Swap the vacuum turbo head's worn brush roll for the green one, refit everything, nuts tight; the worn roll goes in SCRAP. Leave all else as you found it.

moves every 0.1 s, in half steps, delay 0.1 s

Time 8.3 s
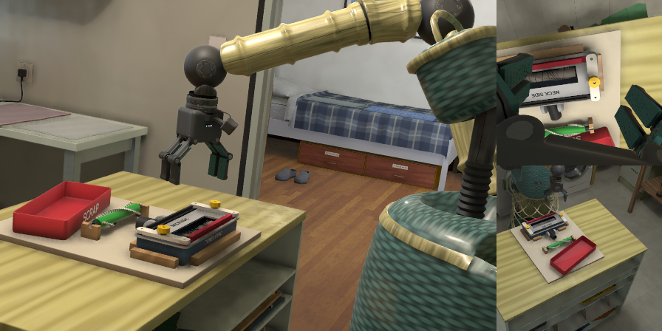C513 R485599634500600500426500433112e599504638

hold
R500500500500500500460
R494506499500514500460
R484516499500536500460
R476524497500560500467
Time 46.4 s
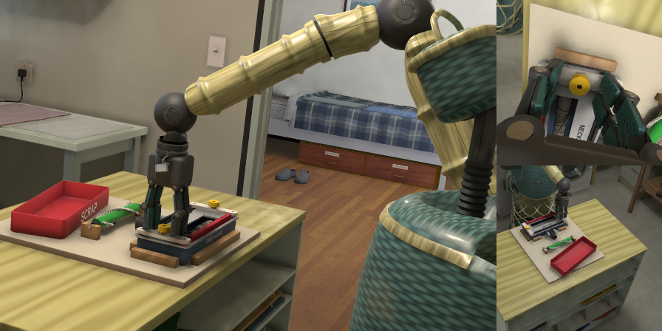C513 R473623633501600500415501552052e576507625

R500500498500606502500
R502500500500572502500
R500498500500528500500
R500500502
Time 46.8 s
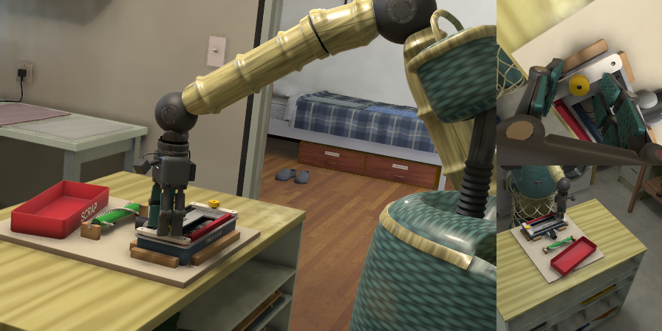C513 R473623632500600500462500593052e572504607

hold
R500500498502502500500
R500500498502524500500
R500500500500550500500e486500460
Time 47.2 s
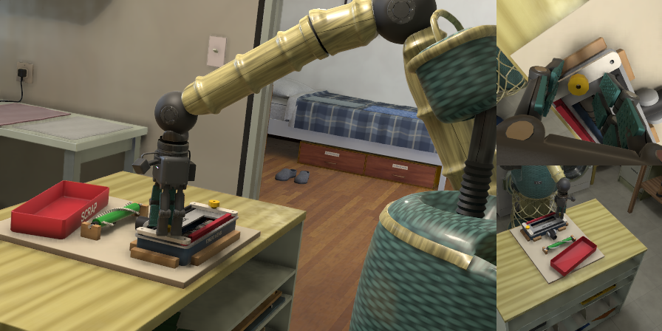C513 R473623633500600500464500593052e572504606

R498498502500544500500
R500498500
hold
R500500500500500500500
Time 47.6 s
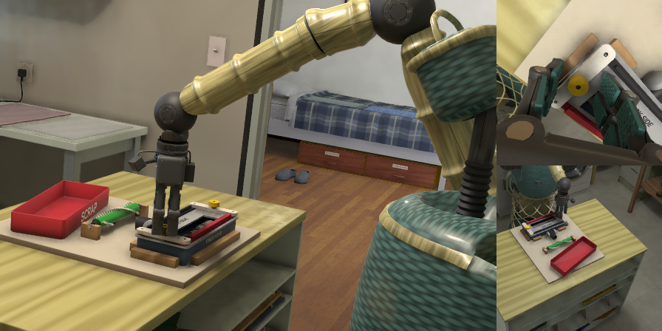C513 R473623633500600500489500599052e569504599

R500500500500500500460
R500500500500500500460
R500500500500500500460
R500500500500500500474
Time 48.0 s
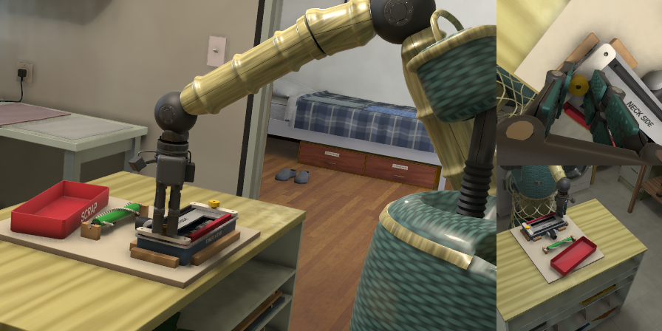C513 R473623633500600500490500599022e569504599

R500500500500496500500
R500500500500466500500
R500502500500426500500e520502570
R500502500500402500500
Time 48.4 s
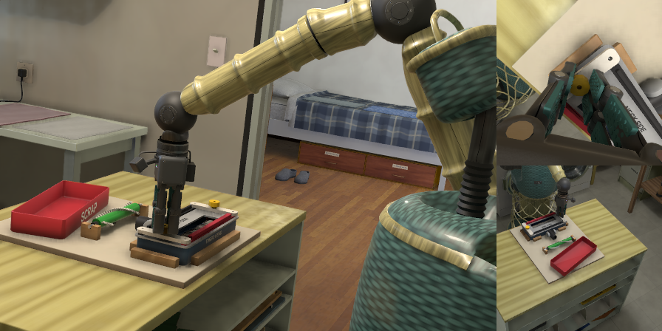C513 R473623633500600500479500598021e570504602

R500502500500392498500e526514598
R500502500500388498500
R502502500498390500500
R502502500498390498500e520532598
